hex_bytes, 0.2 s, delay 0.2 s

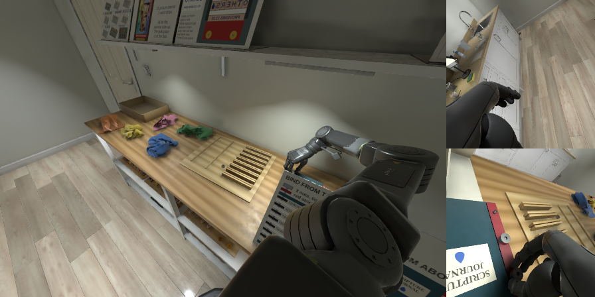R 350 555 511, 0 100 0, -99 0 -10, 15, tips 15 31 125, 24 60 126, 6 62 126, -10 40 66, -22 39 60. L -474 277 -138, 0 100 0, 96 0 -29, 96, tips 15 12 123, 21 -106 124, 4 -106 125, -13 -107 122, -28 -104 102. Base. Head -43 39. Camera 621, 0 62 78, 100 0 0

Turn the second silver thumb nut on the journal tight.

8117F98128057FCC0CFFF8077FF7FA8008008008008008008008007F28008027E77FA8077FE800800800000800800800800800800800800800800800800800800800800800800800800
